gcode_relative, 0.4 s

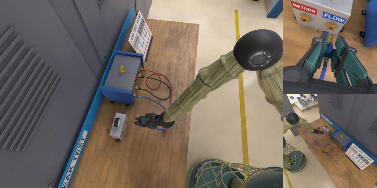R 822 -185 130, 69 7 -72, 11 -99 0, 17. Base. Camera 669 46 1066, 20 -40 -89, -94 -33 -6

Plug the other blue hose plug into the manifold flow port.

G91 G1 X22.6 Y1.8 Z-38.1 A0.0 B0.0 C0.0 S0.0
